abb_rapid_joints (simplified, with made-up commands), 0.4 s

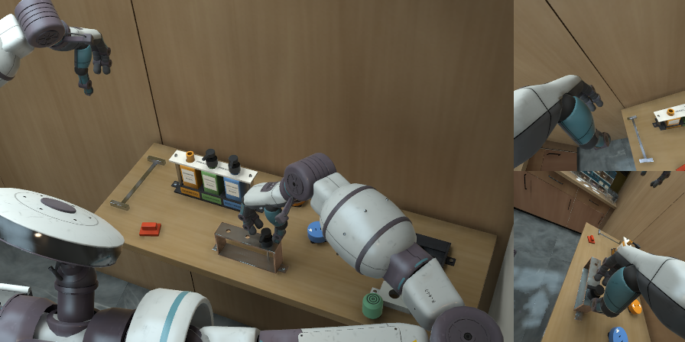R joints -25 96 74 132 110 -61 -16, 528 -269 124, 0 0 -100, 46 89 0, 40, tips 21 28 153, 34 89 154, 9 89 155. L joints 154 48 -83 103 84 -92 55, 741 178 375, 0 0 -100, -100 0 0, 64, tips 21 -16 153, 34 -100 155, 9 -100 155. Torso joints 278. Camera -487 -535 1301, 70 19 -68, 20 -98 -7
T_ROB_R: MoveAbsJ [-25.4,95.6,74.0,132.4,110.0,-61.3,-16.4], v10, fine, tool0;
T_ROB_R: g_MoveTo 40.4;
T_ROB_R: Set_thumb [21.1,27.8,152.9];
T_ROB_R: Set_index [34.2,88.6,154.2];
T_ROB_R: Set_middle [8.5,88.7,154.7];
T_ROB_L: MoveAbsJ [153.7,47.7,-82.6,103.4,83.8,-91.8,55.3], v10, fine, tool0;
T_ROB_L: g_MoveTo 64.1;
T_ROB_L: Set_thumb [21.1,-15.6,153.0];
T_ROB_L: Set_index [33.8,-100.1,154.8];
T_ROB_L: Set_middle [9.1,-100.2,154.7];
Set_torso [278.3];

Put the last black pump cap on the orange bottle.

T_ROB_R: g_MoveTo 28.0;
T_ROB_R: Set_thumb [21.2,34.3,152.9];
T_ROB_R: Set_index [33.4,82.2,154.2];
T_ROB_R: Set_middle [9.3,81.1,154.0];
T_ROB_L: g_MoveTo 64.3;
T_ROB_L: Set_thumb [21.2,-15.4,152.9];
T_ROB_L: Set_index [33.8,-100.3,154.8];
T_ROB_L: Set_middle [9.0,-100.4,154.9];
